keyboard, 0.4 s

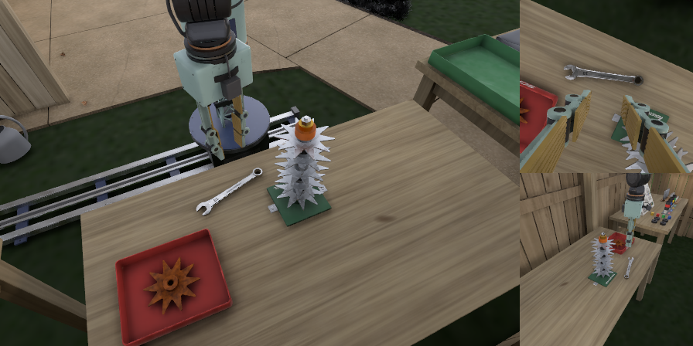R -98 520 505, 0 100 1, 79 0 62, 50. Camera 741, -3 79 62, 100 4 0

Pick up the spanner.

> a15 f41 w1 q33
